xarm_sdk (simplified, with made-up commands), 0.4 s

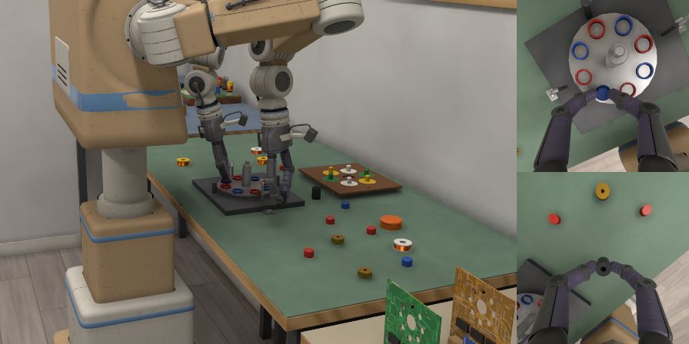R 277 -242 86, 9 -11 -99, -76 -65 0, 15, tips 0 -15 146, 0 16 146. L 262 43 46, 23 -11 -97, -43 -90 0, 14, tips 0 15 145, 0 -15 147. Base. Camera -310 -1436 543, 39 87 -30, 92 -40 3
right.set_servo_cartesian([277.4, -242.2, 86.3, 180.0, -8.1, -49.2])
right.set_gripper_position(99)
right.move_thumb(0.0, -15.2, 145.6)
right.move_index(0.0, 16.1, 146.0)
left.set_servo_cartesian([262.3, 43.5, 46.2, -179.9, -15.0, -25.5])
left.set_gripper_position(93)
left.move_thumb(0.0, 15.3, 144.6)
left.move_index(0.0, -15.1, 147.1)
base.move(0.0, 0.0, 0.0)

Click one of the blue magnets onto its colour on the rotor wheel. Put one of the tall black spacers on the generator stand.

right.set_servo_cartesian([291.9, -146.4, 99.8, 180.0, -7.8, -56.4])
right.set_gripper_position(0)
right.move_thumb(0.0, -2.6, 140.2)
right.move_index(0.0, -2.8, 138.1)
left.set_servo_cartesian([261.9, 43.8, 47.5, -179.9, -15.0, -25.5])
left.set_gripper_position(0)
left.move_thumb(0.0, 5.5, 141.4)
left.move_index(0.0, 2.3, 139.7)
